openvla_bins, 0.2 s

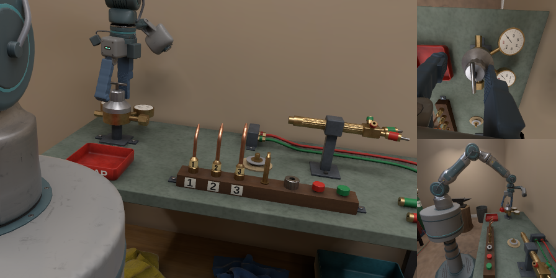R -225 -118 1041, -9 93 36, 42 -29 86, 72. Camera 404, 9 -93 -36

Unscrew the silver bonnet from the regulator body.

128 128 128 128 128 128 91
